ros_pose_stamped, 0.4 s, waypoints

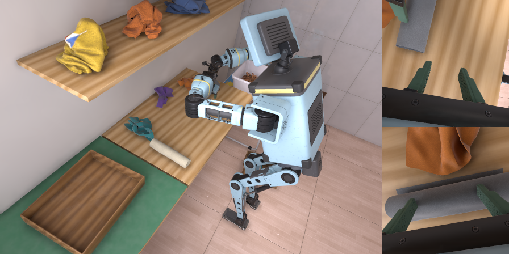R 612 -219 64, 21 1 -98, 7 -100 0, 109. L 490 -67 121, 3 -46 -89, -100 -7 0, 50. Base. Camera -97 1198 1149, 35 -63 -69, -82 -57 10
right_pose: {position: {x: 0.6119, y: -0.2189, z: 0.0636}, orientation: {x: -0.994, y: -0.034, z: -0.104, w: 0.003}}
right_gripper: {position: 0.1092}
left_pose: {position: {x: 0.4896, y: -0.0671, z: 0.1210}, orientation: {x: 0.710, y: -0.663, z: 0.173, w: 0.163}}
left_gripper: {position: 0.0499}
base: {forward: 0.0000, left: 0.0000, turn_left: 0.000}

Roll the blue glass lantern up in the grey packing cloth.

right_pose: {position: {x: 0.6154, y: -0.2186, z: 0.0746}, orientation: {x: -0.994, y: -0.034, z: -0.104, w: 0.002}}
left_pose: {position: {x: 0.4898, y: -0.0672, z: 0.1210}, orientation: {x: 0.710, y: -0.663, z: 0.173, w: 0.164}}
